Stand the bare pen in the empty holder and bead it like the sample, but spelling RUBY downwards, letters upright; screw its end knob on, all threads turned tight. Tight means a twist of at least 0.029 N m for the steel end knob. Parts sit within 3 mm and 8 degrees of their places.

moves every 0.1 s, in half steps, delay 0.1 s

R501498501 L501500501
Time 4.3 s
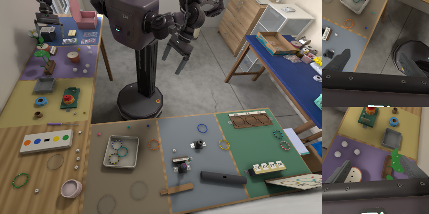C555 R341646474512573433414474456110e377588584 L521617390466590473451508587110e578580472

R501494501 L501496501
R501484501e500484500 L501484501e500484500
R501470501e500468500 L501470501e500470500
R501458501e500460500 L501458501e500460500
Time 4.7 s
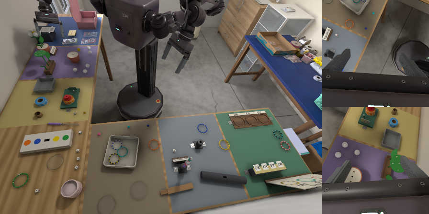C555 R341643474512573433414474456110e377587584 L521615390467590473451508587110e578578472

R501448501e500460500 L501448501e497454500
R501452501e500460500 L501452501e497456500
R501460501e500462500 L501460501e500462500
R501462501e500462500 L501462501e500464500
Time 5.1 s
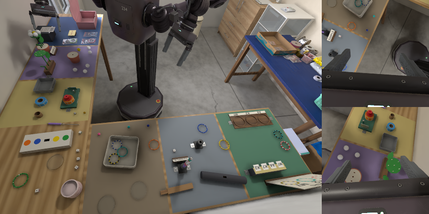C555 R341633474512573433414474456110e378578584 L521605390467590473451508587110e577569472

R501462501e500462500 L501462501e500464500
R501464501e500464500 L501466501e501464501
R501462501e500464500 L501464501e500464500
R501464501e500464500 L501464501e500464500
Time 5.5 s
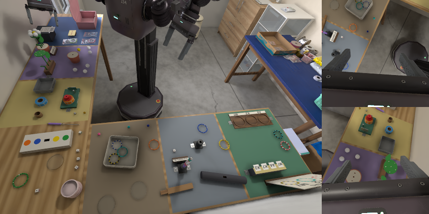C555 R341625474512573433414474456110e378570584 L521596390467590473451508587110e577561471

R501464501e500464500 L501462501e500464500
R501464501e500464500 L501464501e500466500
R501470501e500466500 L501470501e503468500
R501480501e497470500 L501482501e504476502
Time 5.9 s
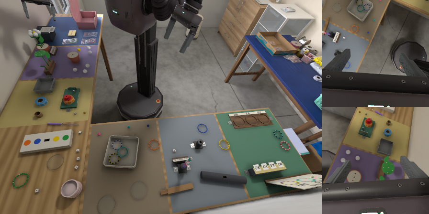C555 R341617474512573433414474456110e378561584 L521588390467590473451508587110e577552471

hold
hold
hold
hold
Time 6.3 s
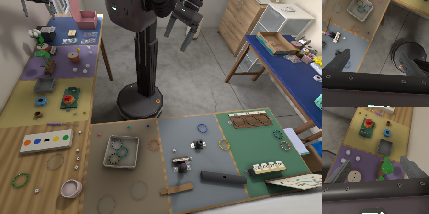C555 R341615474512573433414474456110e377558584 L521587390466590473451508587110e578549472

R501498501
B501500502
B503501507
B506503516
B510505526
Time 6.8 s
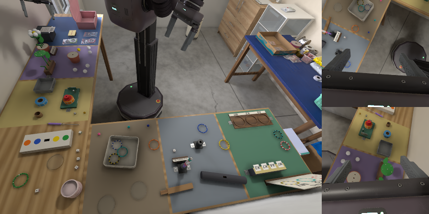C555 R341615472513573433415474455110e377558583 L522587390467590472450508586110e578549472

B514506535
B518507543
B520509550
L501500499 B522510557
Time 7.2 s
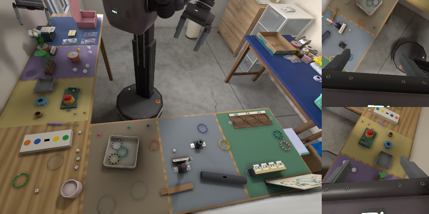C555 R345615449521573435421474445110e368558566 L535587390470590469440508580110e580549477

B525511563
B527512568
B528513572
B529514576
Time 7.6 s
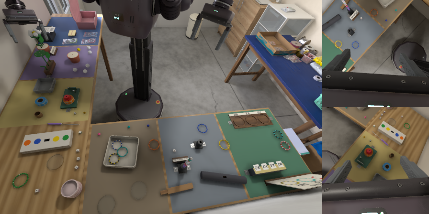C555 R358615413534573441433474430110e358558534 L556587392477590464426508566110e583549486

B530515577
B531515579
B531515579
B531514578
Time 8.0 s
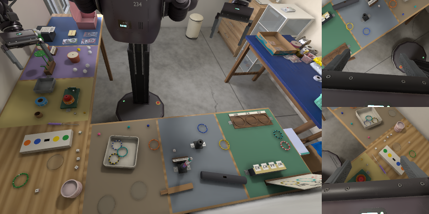C555 R383615373547573451452474416110e354558491 L580587401487590459412508546110e583549499

B530514576
B528513573
B527513569
B525512564
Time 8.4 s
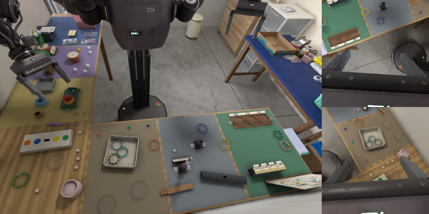C555 R416615342557573463473474407110e360558449 L600587414496590457403508525110e581549511

B523511558
B520509552
B518507544
B514506536
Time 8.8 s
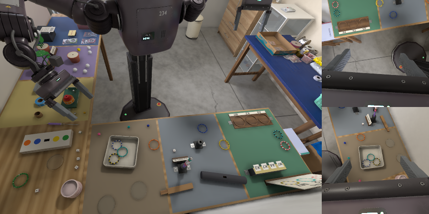C555 R445615324563573473490474404110e371558418 L614587428504590457401508508110e577549520

B511505528
B507503519
B504501509
hold
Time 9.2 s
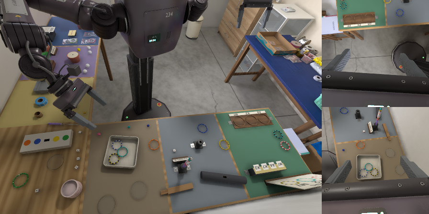C555 R458615318564573478497474403110e379558404 L619587434507590458400508500110e574550524

hold
hold
hold
hold
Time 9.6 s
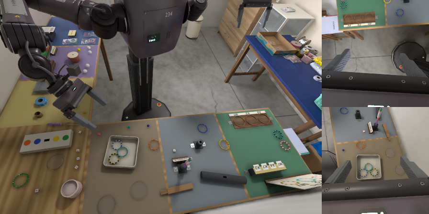C555 R457615318565573478497474403110e379558403 L618587434507590458400508500110e575549524

hold
hold
hold
R484514509500500503497
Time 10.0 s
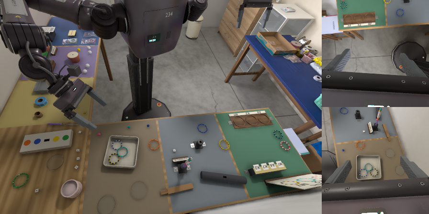C555 R458615318565573478497474403110e379558403 L619587434507590458400508500110e575549524

R467532514501500507485
R450550522504502516500
R435562527505504526472
R428568531507504531500
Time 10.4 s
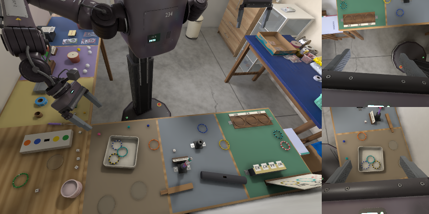C555 R449624321557579479498476403101e380555406 L619587434507590458400508500110e575549524

R427570533509504536477
R428570531509504536500
R428568531509504536487e506484486
R427568533509504536500
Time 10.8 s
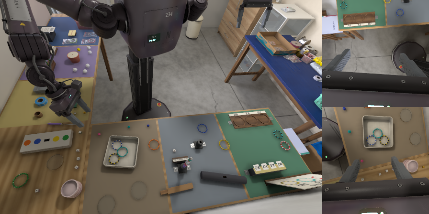C555 R433640328534592483501481402064e383548406 L619587434507590458400508500110e575549524

R425566531507504534488
R425566531506504536500
R427566533507504537487
R428564531509504536500
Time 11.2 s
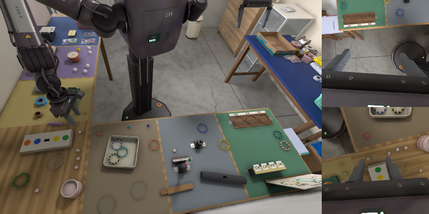C555 R417655335508599487502487401039e384546401 L619587434507590458400508500110e575549524

R425562531509506536497
R425562531506504536500
R427562533506504536500
R428562534509504536500
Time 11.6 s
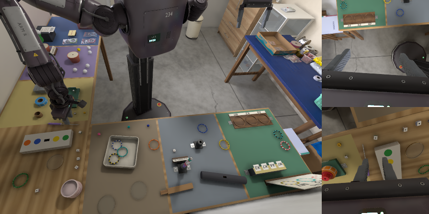C555 R400669341480598493502494400030e384548391 L619587434507590458400508500110e575549524

R428560531507504534500
R434556529506504530500
R442548526505504523500
R458536520502502514500
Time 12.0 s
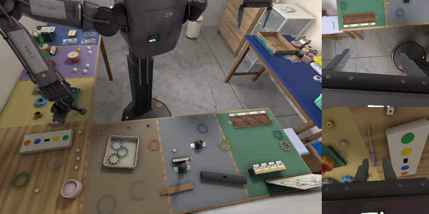C555 R385683348457590500499500400030e384557379 L619587434507590458400508500110e575549524

R474524513
R487512509
hold
hold
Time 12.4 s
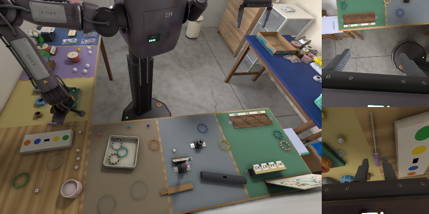C555 R379687350453588501499500400030e384561376 L618587434507590458400508500110e575549524

hold
hold
hold
R500498503
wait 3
R490510501
R480524499499498501500
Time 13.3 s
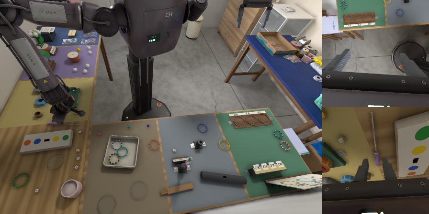C555 R379688350453589500499500400030e384561376 L619587434507590458400508500110e575549524

R475534499
R472538499500498500500
R477534499
R486524502
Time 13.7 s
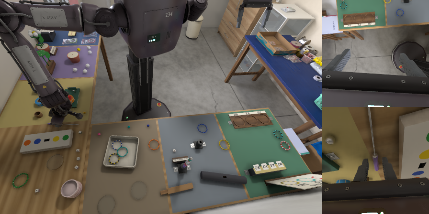C555 R374694350453588500500500400030e384565373 L618587434507590458400508500110e575549524

R491512503
R497504503
hold
R499504501500500500470
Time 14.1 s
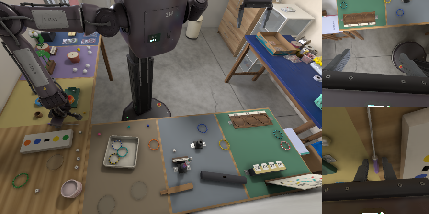C555 R372697350453588500500500400030e385567372 L619587434507590458400508500110e575549524

hold
hold
hold
R497504500
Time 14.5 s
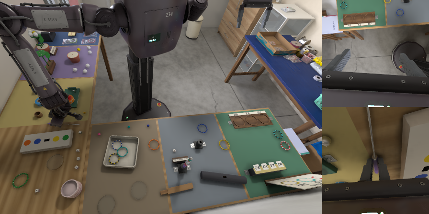C555 R372697350453588500500500400012e384567372 L619587434507590458400508500110e575549524

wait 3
R499482499
R504460496e496472520
R526442487496502498500
R550434478492504494500
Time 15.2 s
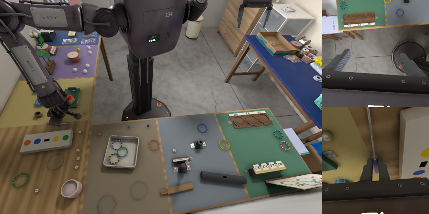C555 R373693349453588500500500400012e384564374 L618587434507590458400508500110e575549524

R572442469488506490500
R589454464482508487500
R598466461479510484500
R600472461478510479500
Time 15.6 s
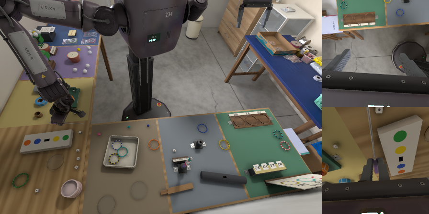C555 R385682343458591494497492400012e384558379 L619587434507590458400508500110e575549524

R603478464478510479500
R603482467478510479500
R606484470480510478500
R607484471480510478500
